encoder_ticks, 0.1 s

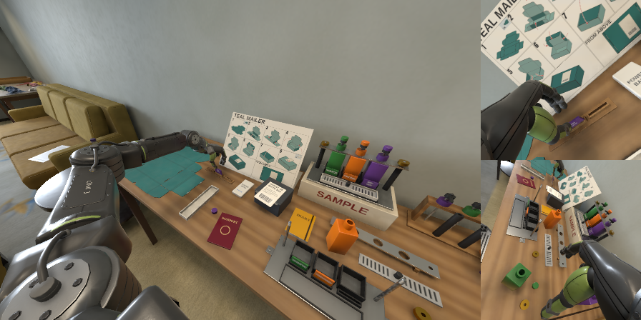R joints 49 78 -17 96 112 -96 -41, 392 -399 241, 0 0 -100, 47 88 0, 96, tips 15 -12 123, 23 106 124, 6 106 125, -10 40 66, -21 39 60. L joints 88 70 -99 71 102 -38 -13, 573 497 71, 9 -1 -100, -98 15 -9, 25, tips 15 -27 124, 23 -66 125, 6 -66 126, -10 -40 66, -21 -39 59. Torso joints 356. Base. Head 34 35. Camera 95 49 543, 68 46 -57, 56 -83 0
2603,2931,1853,3139,3325,953,1581,96,15,-12,123,23,106,124,6,106,125,-10,40,66,-21,39,60,3053,2849,920,2854,3209,1616,1897,25,15,-27,124,23,-66,125,6,-66,126,-10,-40,66,-21,-39,59,356,0,0,2048,2432,2441

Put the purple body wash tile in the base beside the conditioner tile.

2602,2931,1853,3139,3325,954,1581,96,15,-12,123,23,106,124,5,106,125,-10,40,66,-21,39,60,3051,2858,918,2868,3199,1633,1911,22,15,-29,124,23,-64,125,6,-63,126,-10,-40,66,-21,-39,59,356,0,0,2048,2432,2441
